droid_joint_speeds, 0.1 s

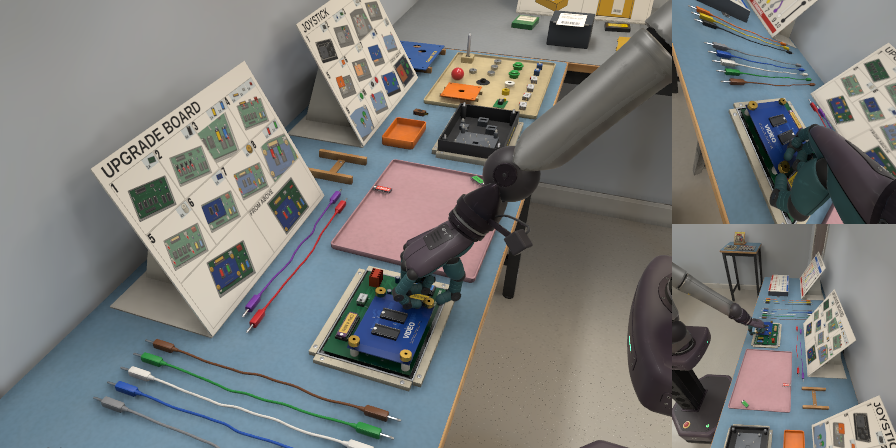R joints 18 13 33 126 28 10 -47, 446 141 30, -1 -1 -100, 84 55 -1, 11, tips 18 29 107, 18 65 108, 7 43 74, -10 41 66, -22 39 59. Torso joints 596. Base. Camera 276 859 693, 33 -75 -57, -92 -39 -3

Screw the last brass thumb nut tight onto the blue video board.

[0.56, 0.42, 0.40, -0.30, 0.13, 0.75, -1.57, 0.89, 0.000, 0.000, 0.000, 0.000, 0.000, 0.000, 0.000, 0.000, 0.000, 0.000, 0.000, 0.000, 0.000, 0.000, 0.000, 0.004, 0.000, 0.000, 0.00]
